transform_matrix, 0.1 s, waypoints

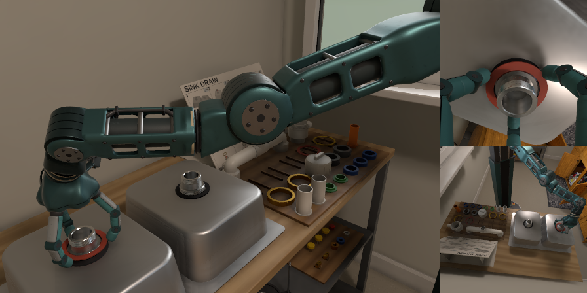R 712 38 136, 0 0 -100, -76 65 0, 77, tips 0 -42 152, 43 25 152, -42 24 152. Base. Camera 431 532 553, 3 -90 -43, -100 -2 -4
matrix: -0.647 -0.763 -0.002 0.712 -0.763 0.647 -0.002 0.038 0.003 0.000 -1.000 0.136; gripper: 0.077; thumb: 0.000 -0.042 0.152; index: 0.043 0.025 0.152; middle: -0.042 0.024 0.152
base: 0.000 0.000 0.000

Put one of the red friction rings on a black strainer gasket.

matrix: -0.650 -0.760 -0.001 0.712 -0.760 0.650 0.001 0.038 0.000 0.001 -1.000 0.133; gripper: 0.080; thumb: 0.000 -0.045 0.153; index: 0.044 0.025 0.152; middle: -0.043 0.025 0.152
